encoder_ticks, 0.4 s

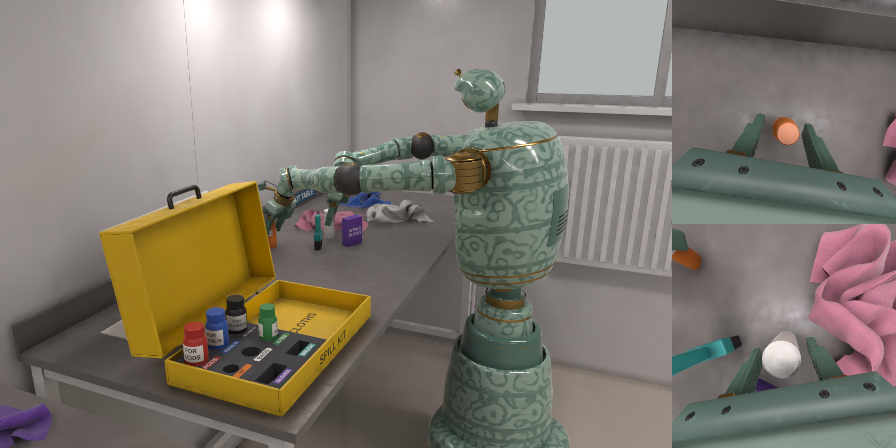R joints 100 -14 -108 41 -105 78 -168, 616 96 70, 24 11 -97, 38 -92 -1, 61. L joints 95 28 -96 50 101 -68 43, 730 283 64, 42 -1 -91, -2 -100 1, 53. Torso joints 286. Base. Camera -479 1754 667, 52 -80 -30, -84 -54 -1
3190,1885,818,2513,849,2933,132,61,3124,2370,958,2616,3193,1279,2533,53,286,0,0,2048

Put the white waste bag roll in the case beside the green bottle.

3177,1875,816,2488,849,2926,122,61,3116,2362,960,2601,3189,1287,2524,53,286,0,0,2048
